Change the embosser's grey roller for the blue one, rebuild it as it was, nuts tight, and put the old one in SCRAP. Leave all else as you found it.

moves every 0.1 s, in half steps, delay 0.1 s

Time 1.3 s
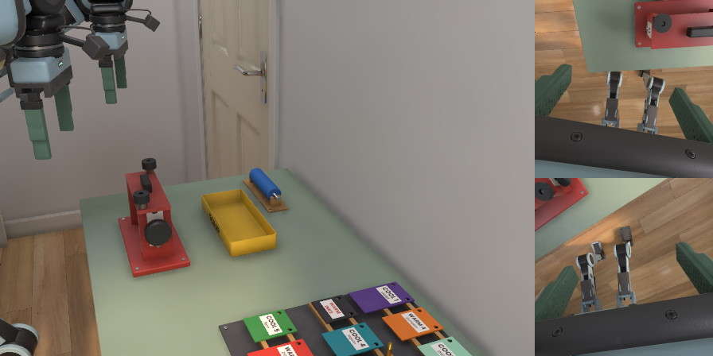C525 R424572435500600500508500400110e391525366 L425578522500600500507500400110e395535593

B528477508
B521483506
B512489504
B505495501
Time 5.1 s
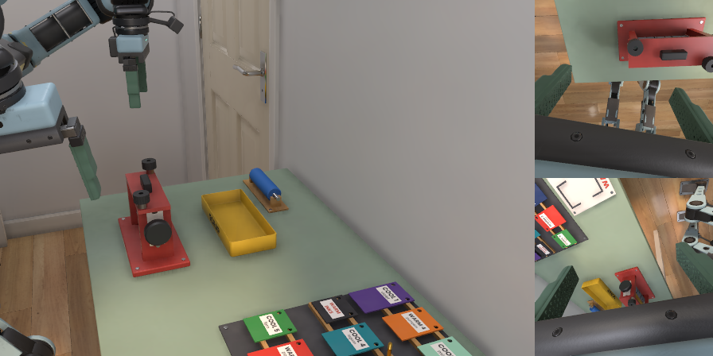C525 R437571383511596524401514492110e370544330 L436578515500600500509500400110e406535585

R502526493522538513500e500556487
R505526504521536515500e507556490
R507526510519532516500
R510526517519530519500e522554496
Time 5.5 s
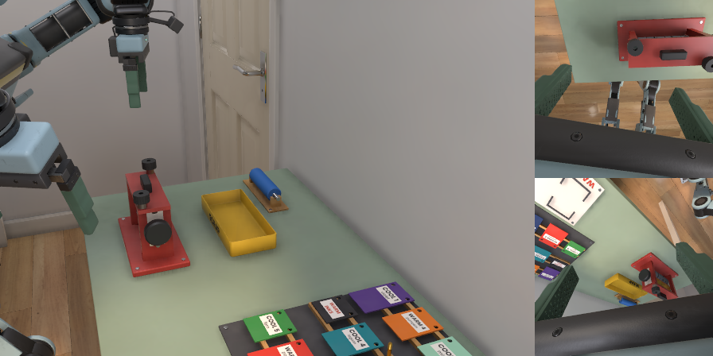C525 R437576381510592537402502521110e370557327 L436578515500600500509500400110e406535585

R512522523519528519500e530550500
R513520530517524520500e535546504 Le500502500
R513518538513522520500e541542505
R515514546511520522500e550536510
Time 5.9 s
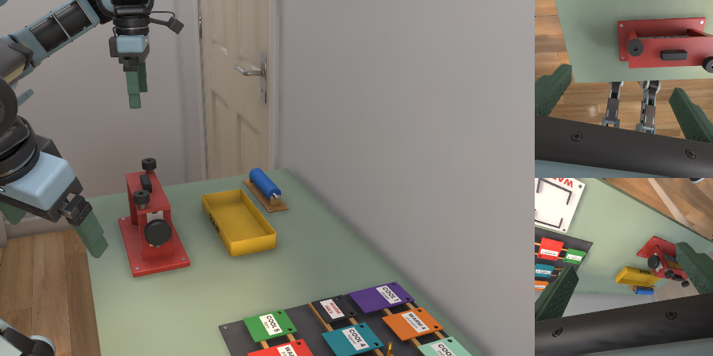C525 R440581386506588547409485540110e376568327 L436578515500600500509500400110e406535585

R516512548508518521500e554530515
R514508549505516521500e552520516
R514506552503514520500e554512519
R512504553499514518500e557504523
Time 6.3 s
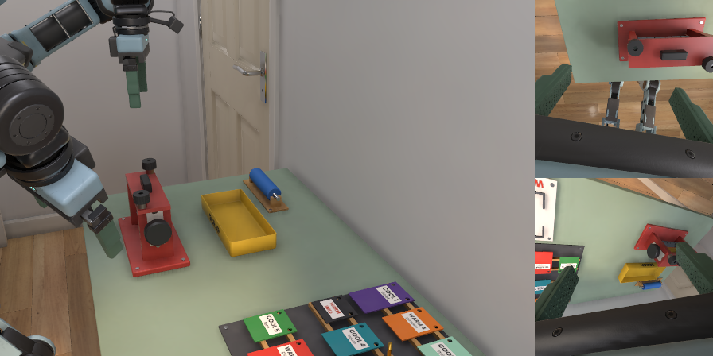C525 R443584396499585552420468550110e387574330 L436578515500600500509500400110e406535585

R511500554495514516500e554500522
R507498552494512515500e555492527
R505496551491510514500e553484528
R504496549488512514500e551478529
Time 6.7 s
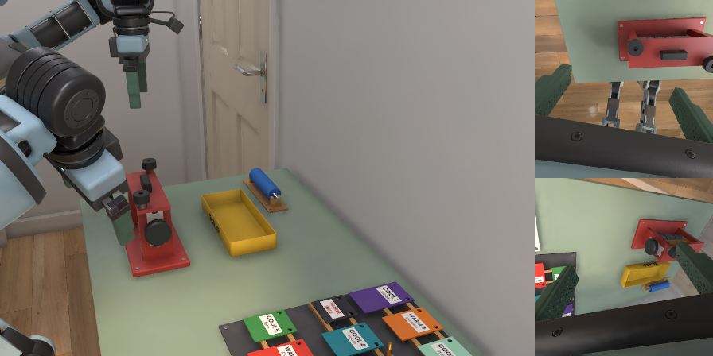C525 R445584408493586550430460559110e399574335 L436578515500600501509501400110e406535584

R503496545487512512500e547472530
R504494542484512509500e540466527
R505492536483514508500e540466530
R502494533482514506500e536466528
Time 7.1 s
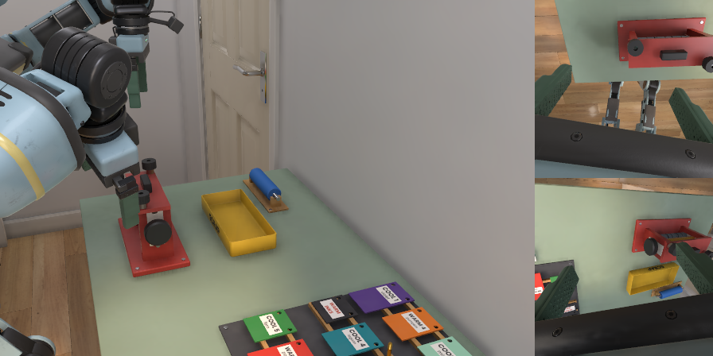C525 R446583418489591541439461569110e409568341 L436578515500600500509501400110e406535585

R503494530482514503500e530464527
R503490528481514501500e526456528 Le500496500
R502492523481514501500e520454527 Le500496500
R503496518480514500500e518462524
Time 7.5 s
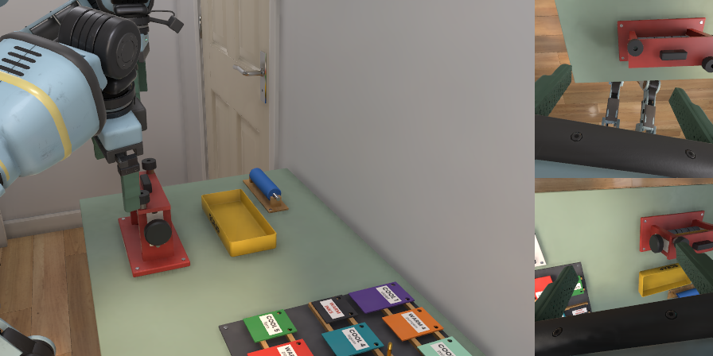C525 R447581425490595529448470580110e416560347 L436577515500600500509500400110e406535584

R504494515483514498500e513464520
R503492510483514498500e509462518
R502492509483514498500e507460520
R503494508485514496500e507468520
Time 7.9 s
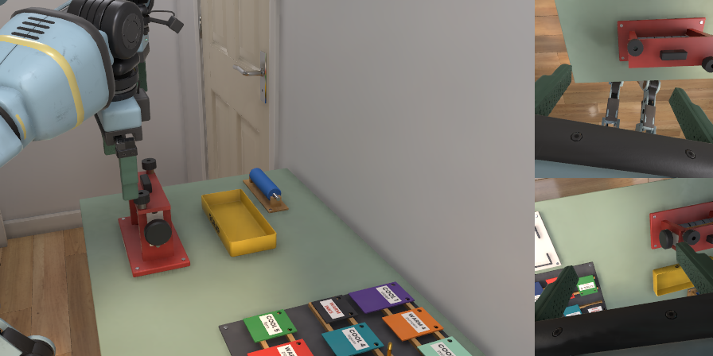C525 R447580428493598517457482588110e419551352 L436577515500600500509500400110e406535584

R505494506488512497500e503468518
R502494503488512497500e501470514
R501494502489510496500
R501496502492508496500e501480512
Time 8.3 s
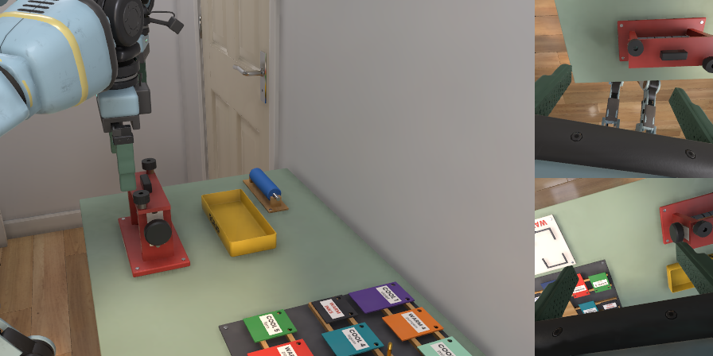C525 R448579429497600507466492594110e420544356 L436578515500600500509500400110e406535584

R503498500493508498500
R503496500493506498500
R503498500496504498500e499488506
hold
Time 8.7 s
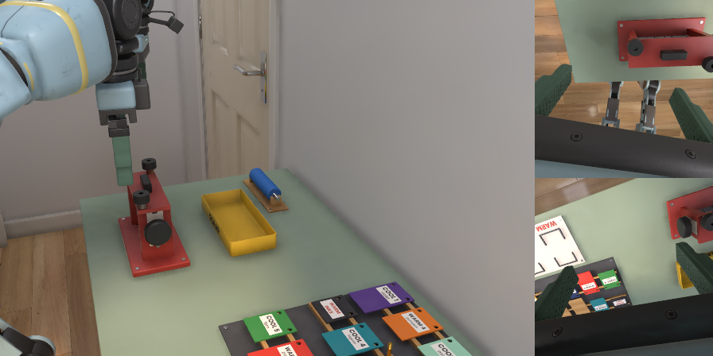C525 R448578429499600501471499596110e421541358 L436578515500600500509500400110e406535584

hold
R500500500500500500500
hold
hold
R498506514500508500460 L500504500500516500460
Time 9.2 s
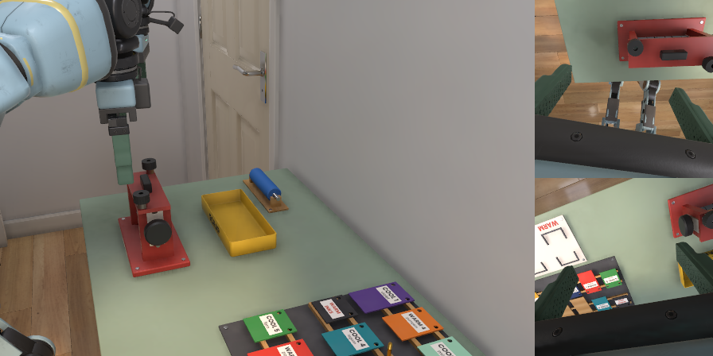C525 R448578429500600501472499596110e420540359 L436578515500600500509500400110e406535585

R495516531500516500460 L502508499500536500460
R492530553500526500460 L503514498500562500460
R491540572500534500460 L502516496500582500500e512520499
R489548586498542501466 L502520496500596500500e511524502
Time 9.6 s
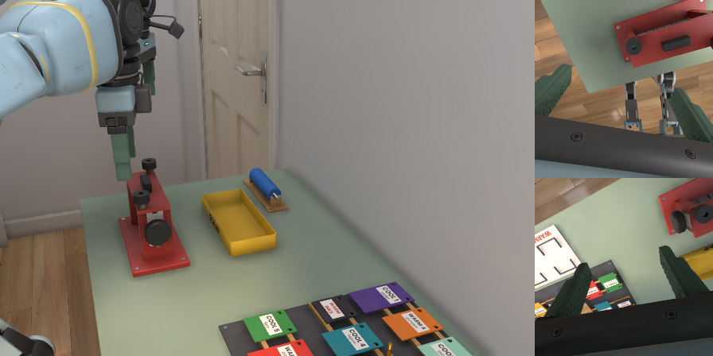C525 R447582438500600501486499599069e423539363 L436580515500600500476500403110e408538585

R488550591500546500500 L503520498500602500460e514528499
R487550594500546500500 L503522498500606500460e514530499
R490548590501544502500 L504522495500606500465
R491542579501538502500e525498574 L502522496500606500500
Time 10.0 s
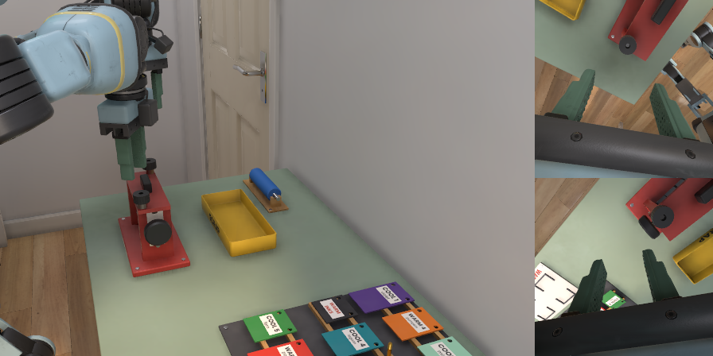C525 R445593457500600500519500598042e431538378 L437584514500600501416500446056e410543584

R492534563502532499500e515494561 L502522496499606498500
R493522545502522499500 L502522496499606498500
R496514528500514500500 L504522495500606500500
R500508513 L504522495500606500500e511526494
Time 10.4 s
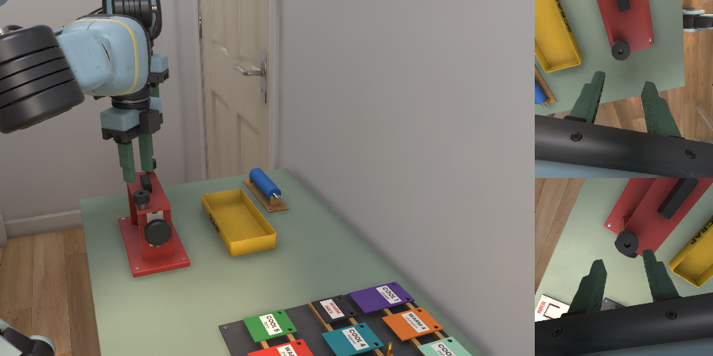C525 R443599469500600500539500592042e436537392 L437589513500600500402500522042e413551584

L504522495500606500500e509524496
R499500498502500499500 L502520496499606498500e508522497
L502522496500606500500e503506498
R500498500 L502522496500606500500e501502502
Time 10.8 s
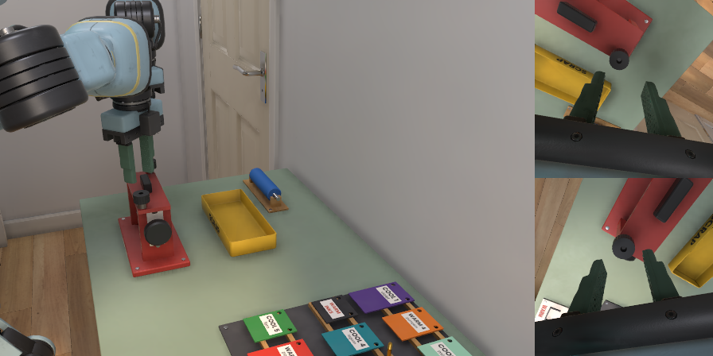C525 R443600470500600500541500591042e436537393 L438594512500600500446500584042e415556583

L504520495499606498500e503512498
L502522496499604498500e504522499
L505520496499602498500e505518496
L502518496500590500500
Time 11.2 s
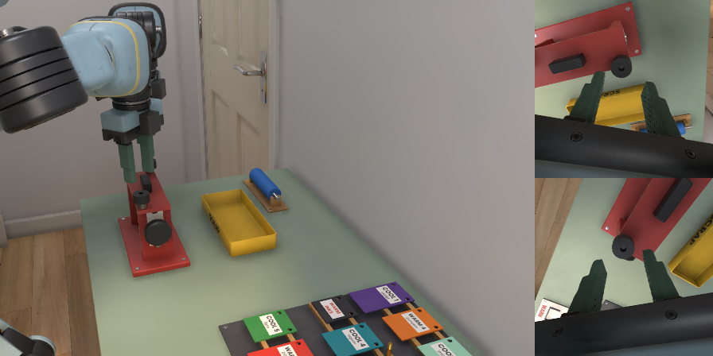C525 R443600470500600500541500591042e436538393 L439599511500600500530500595042e416560583

L502514496500574500500
L502512499500554500500
L502508499500534500500
L500504500500518500500
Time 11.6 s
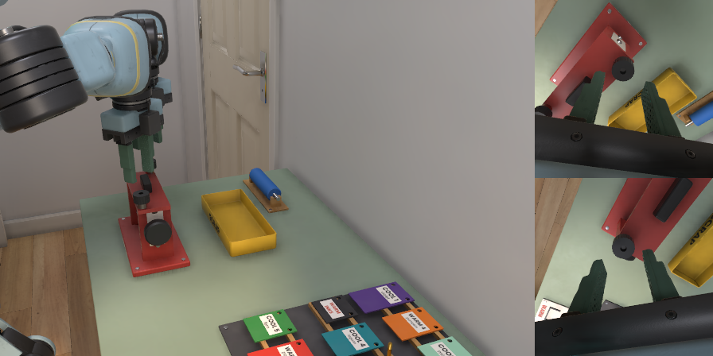C525 R443600470500600500541500591042e436538393 L439601511499600500567500575042e417563582

L500500500
hold
hold
R500514500500504500500 L499514498502502499500
R500530500498506501500 L497528500502504499500
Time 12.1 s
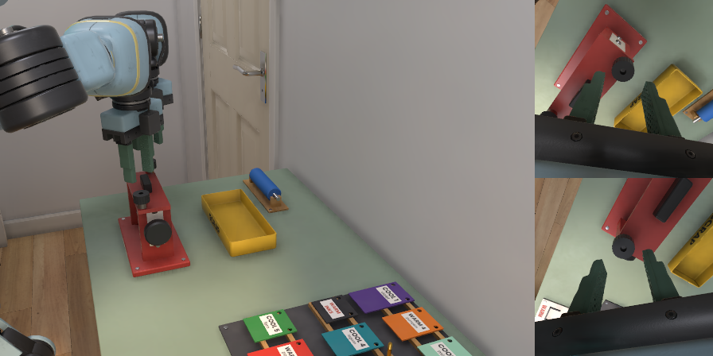C525 R443600470500600500541500591042e436538393 L439601511499600500569500573042e417563582

R497544500498506501500 L497542500500506500500
R498548501500506500500 L500546500
R498540501 L500538500500502500500
R500528500500500500477 L500524500502502499477
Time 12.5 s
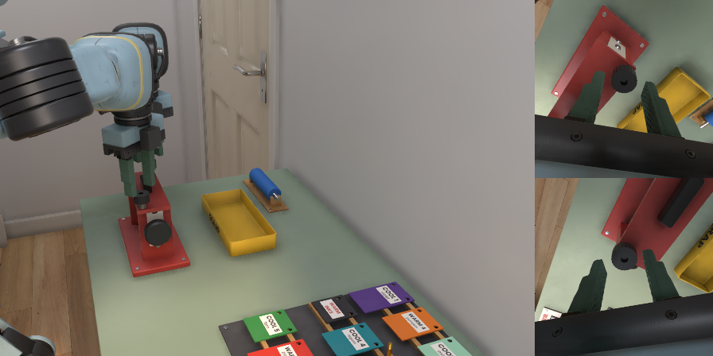C525 R443609470500600500545500589042e438542394 L439610510500600501571500570042e417569583

R499514498 L498514501
R500506500 L500506500499500498500
hold
hold
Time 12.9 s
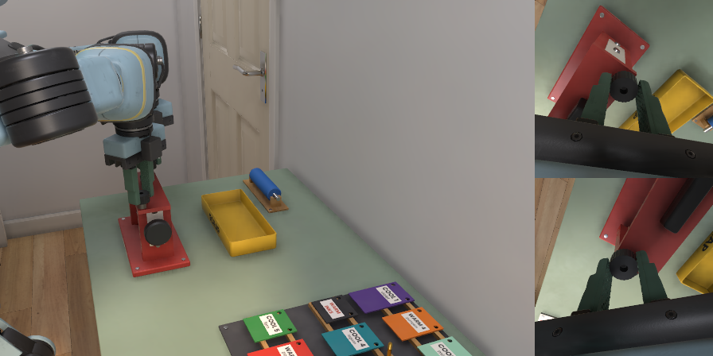C525 R443612470500600500545500589028e438543394 L439612510501600501572499570029e417569583

hold
hold
hold
hold
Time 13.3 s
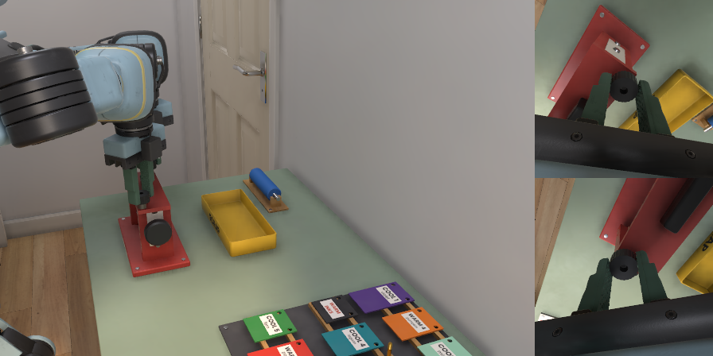C525 R443612470500600500545500589028e438543394 L439612510501600501572499570029e417569583

R499502498500454500500 L500502500498452501500e498492501
R499502498500406500500 L500502500498404501500
R499502498500384500500e506520498 L500502500500384500500
R499502498500382500500 L500502500500382500500
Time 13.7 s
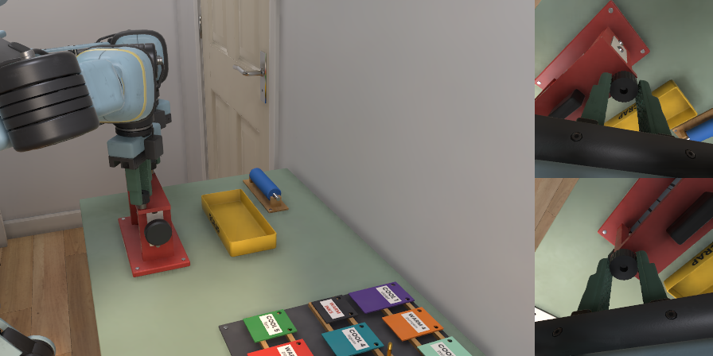C525 R443612470500600500514500599028e439545394 L439612510501600501545499589029e417568583

R499502498500382500500 L500502500498384501500
R499502498500384500500e505518496 L500502500498384501500e498496504
R499502498502384499500 L500502500500384500500
R499502498502384499500 L500502500500384500500e498492504
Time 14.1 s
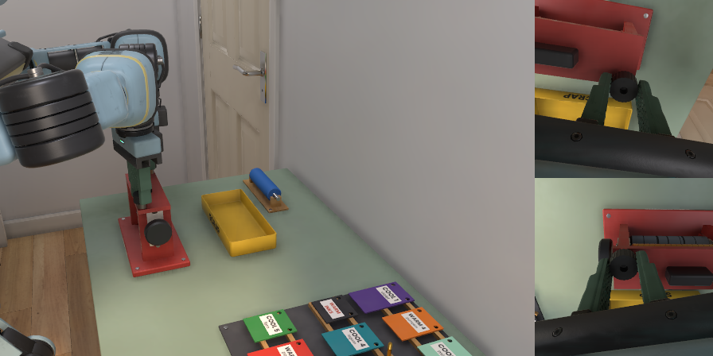C525 R443612470500600499427500568028e440550393 L439612510500600501452499588029e417567583

R499502498500382500500 L500502500499384498500
R499502498500382500500e503514500 L500502500499384498500
R499502498500382500500 L498502501500384500500
R499502498500384500500 L498502501500384500500e498492501
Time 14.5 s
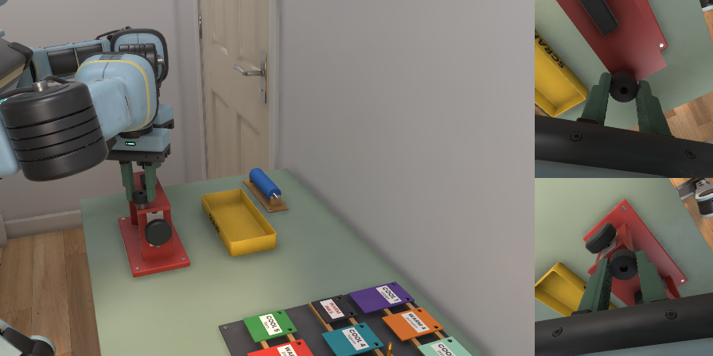C525 R443612470500600500400500500028e441552393 L439612510500600501405500532029e417566583

R499502498500384500500 L498502501500384500500
R499502498500382500500 L498502501500384500500
R499502498500382500500e502512499 L498502501500384500500e498492501
R499502498500384500500 L498502501499384498500
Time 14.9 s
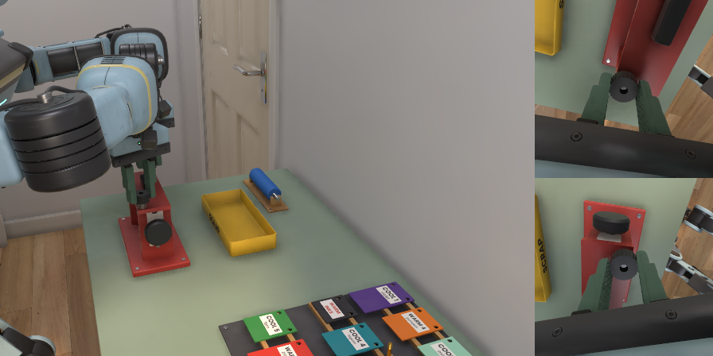C525 R443611470500600500435500424028e441556393 L439612510500600501414500449029e417565583

R499502498500384500500 L498502501499384498500
R499502498500384500500 L498502501500384500500e498490501
R499502498502382499500e500508497 L498502501500384500500
R499502498502382499500 L498502501500382500500
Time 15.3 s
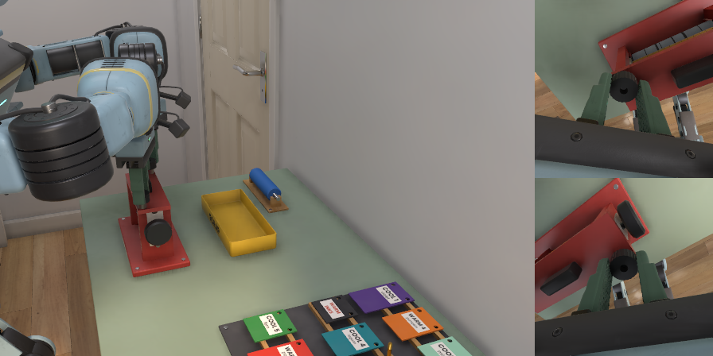C525 R443611470500600499513499401028e442558393 L439612510501600501481501402029e416563583

R499502498500390500500 L498502501498390501500
R499502498500416500500 L498502501498418501500
R499504498500450500513 L498502501500452500512
hold
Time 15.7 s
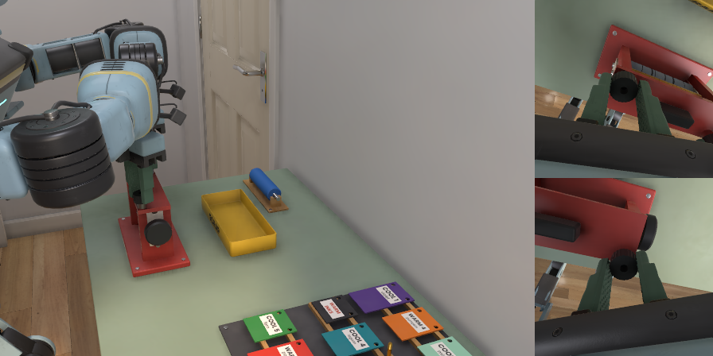C525 R443611470501600500578499437028e442560393 L439612510500600501554501416029e416562583

R500502500500506500500 L498502501500508500500
R501498502500550500500 L500500500500552500500e498498504
R500498500500592500500 L500500500500592500500
R500500500500612500500e498482497 L500500500500612500500
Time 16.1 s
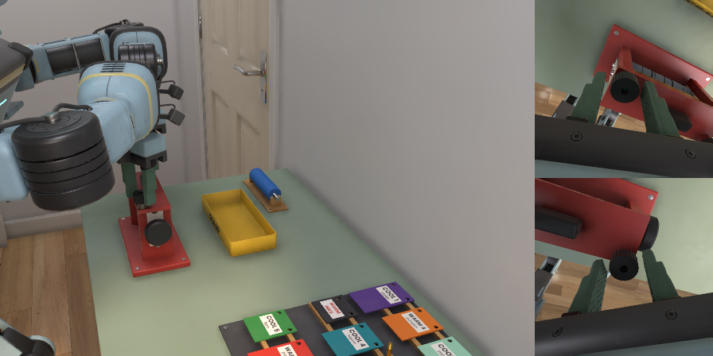C525 R443612470500600500574499432041e442561393 L438613511500600501548501412041e416562583

R500500500500616500500 L500500500500616500500
R500498500500616500500 L502500499500616500500e502504496
R500500500500616500500 L502500499501616502500
R500500500501616502500 L500500500500616500500
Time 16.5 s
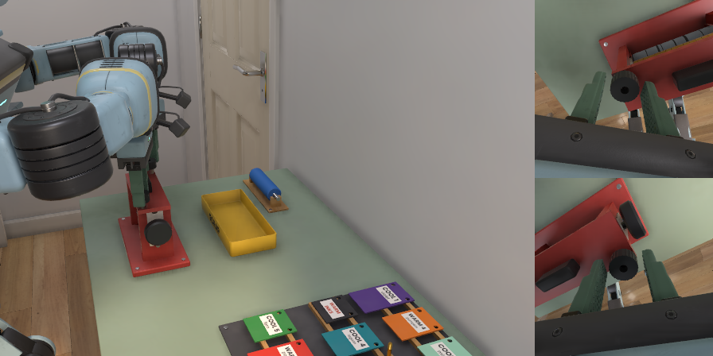C525 R443612470500600499499499400041e442557393 L439613511500600500467501406041e416563584

R500502500501616502500 L499502498500616500500
R500500500500616500500e497482500 L500500500502614499500e502504499
R500500500500614500500 L500500500502614499500
R500498500500614500500 L498498501500616500500
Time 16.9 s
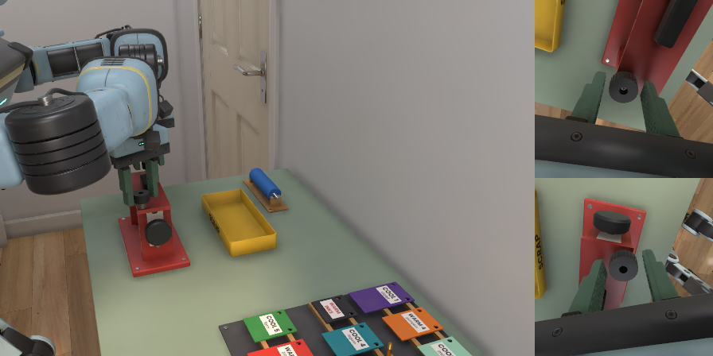C525 R443612470500600500417500444041e441554393 L439613510501600501404501473041e416565583

R500500500500616500500 L500500500501616502500e500504503
R500500500500616500500 L500500500500614500500
R500500500500616500500e496480501 L500500500500614500500
R500500500500616500500 L500500500500616500500
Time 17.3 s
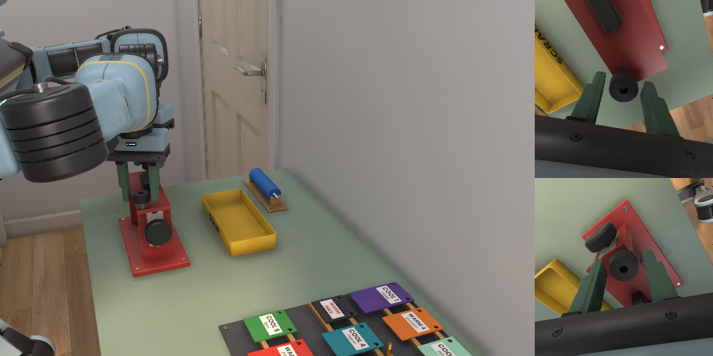C525 R443612470500600500401500515041e441552393 L439612510500600500411500545041e416566583

R500500500500614500500 L500500500502616499500e502502496
R500500500500614500500 L500500500502616499500
R500500500500614500500e495478506 L500500500500614500500
R500500500500616500500 L500502500500616500500
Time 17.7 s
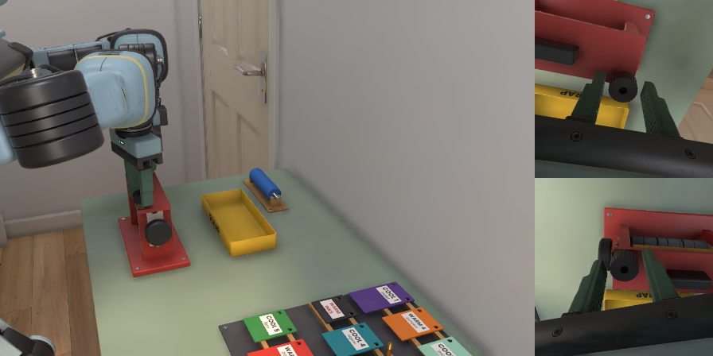C525 R443612470501600500456500590041e439547394 L438613510500600501487499599041e417568583

R500498500500616500500 L500500500500616500500e500502500
R500500500501610502500 L500500500500610500500
R500500500500576500500 L500500500500576500500
R500502500498542501482 L500502500500540500483
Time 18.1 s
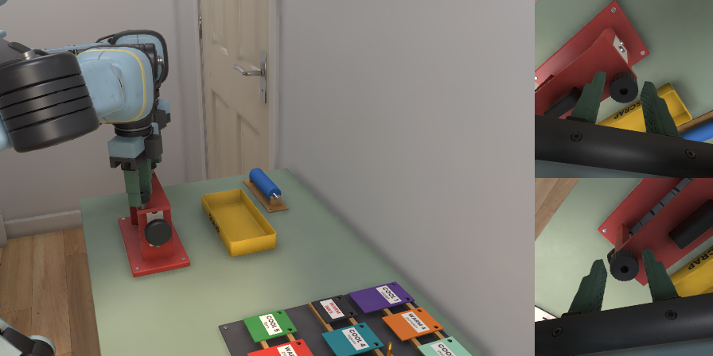C525 R443612470500600500527500596041e439544394 L439612510500600500556499583041e417569583

R500500500500516500500 L500500500500516500500
R500500500500506500500 L500500500500506500500
hold
hold
